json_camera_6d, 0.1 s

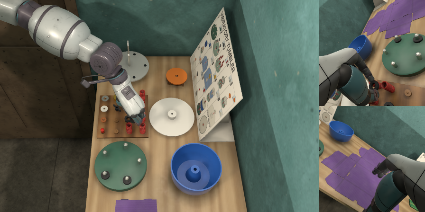R -232 411 788, -3 56 83, 100 -4 7, 119, tips 21 -14 152, 30 130 154, 6 130 154. L -91 41 1175, 6 47 88, -67 -63 39, 11, tips 22 -35 153, 24 -79 155, 9 -55 79. Base. Camera 1098, 3 -55 -83
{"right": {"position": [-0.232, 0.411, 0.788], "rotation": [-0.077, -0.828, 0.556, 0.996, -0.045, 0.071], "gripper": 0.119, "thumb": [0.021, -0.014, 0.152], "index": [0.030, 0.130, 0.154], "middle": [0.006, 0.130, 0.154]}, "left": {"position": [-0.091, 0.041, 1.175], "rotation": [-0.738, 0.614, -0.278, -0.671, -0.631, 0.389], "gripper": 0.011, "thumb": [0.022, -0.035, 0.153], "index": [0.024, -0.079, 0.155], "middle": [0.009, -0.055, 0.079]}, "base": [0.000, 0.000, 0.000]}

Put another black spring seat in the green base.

{"right": {"position": [-0.232, 0.411, 0.788], "rotation": [-0.077, -0.828, 0.555, 0.996, -0.045, 0.072], "gripper": 0.119, "thumb": [0.021, -0.014, 0.152], "index": [0.030, 0.130, 0.154], "middle": [0.006, 0.130, 0.155]}, "left": {"position": [-0.083, 0.085, 1.147], "rotation": [-0.739, 0.613, -0.280, -0.671, -0.629, 0.393], "gripper": 0.000, "thumb": [0.023, -0.046, 0.150], "index": [0.025, -0.068, 0.152], "middle": [0.009, -0.056, 0.078]}, "base": [0.000, 0.000, 0.000]}
